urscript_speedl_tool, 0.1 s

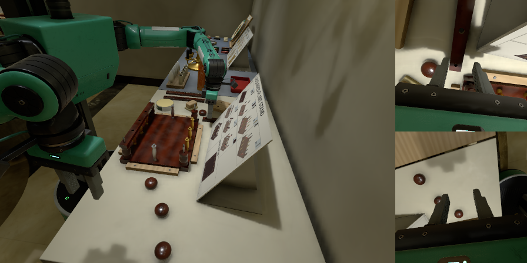R -199 325 247, 0 100 0, -98 0 21, 43. L 83 465 798, 0 100 -1, -14 -1 -99, 43. Base. Camera 514, 3 58 81, 100 -5 0

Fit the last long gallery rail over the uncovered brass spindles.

speedl(in_tool([0.000, -0.003, 0.002, 0.00, 0.00, 0.00]), a=5) # right
rq_move(156) # right
speedl(in_tool([-0.004, -0.012, 0.021, 0.00, 0.00, 0.00]), a=5) # left
rq_move(156) # left
set_base([0.000, 0.000, 0.00])
